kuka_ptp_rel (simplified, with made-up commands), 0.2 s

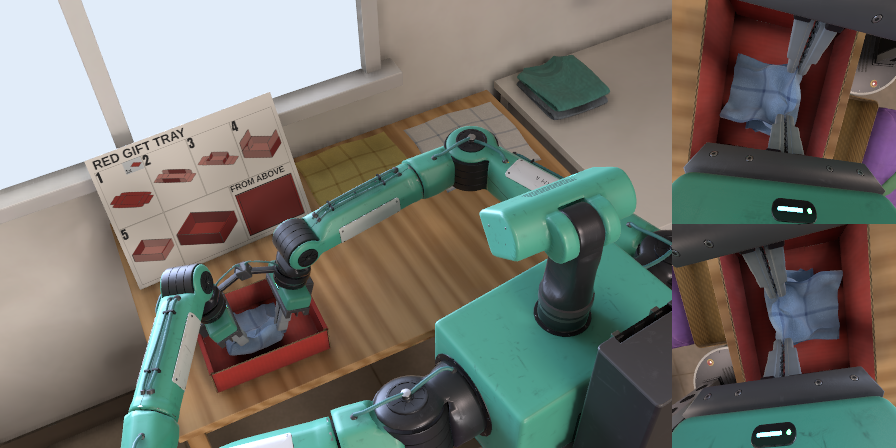R joints 94 -12 -93 78 92 -69 8, 489 285 819, 4 30 -95, 99 -13 0, 4. L joints 78 74 -75 111 103 -86 -60, 503 367 817, -3 -30 -95, -99 11 0, 2. Torso joints 453. Base. Camera -402 554 2040, 63 -29 -72, -51 -86 -9

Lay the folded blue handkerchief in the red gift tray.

R: PTP_REL {A1 -0.62, A2 -0.13, A3 -0.55, A4 0.58, A5 -0.78, A6 0.55, A7 0.79}
R: GRIP(5.1)
L: PTP_REL {A1 -0.93, A2 0.66, A3 -0.27, A4 0.77, A5 -0.48, A6 1.05, A7 -0.16}
L: GRIP(0.0)
